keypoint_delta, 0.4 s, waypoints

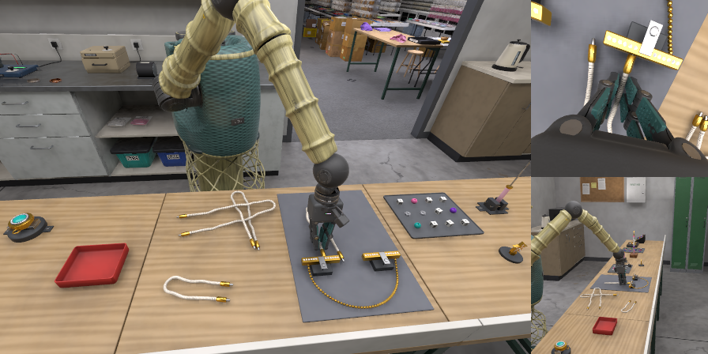R 172 590 465, 1 99 -14, -99 -1 -12, 15. Base. Camera 625, 2 61 79, 100 -2 0

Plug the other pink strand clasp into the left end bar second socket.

R501482499505499501496499500 B500500500
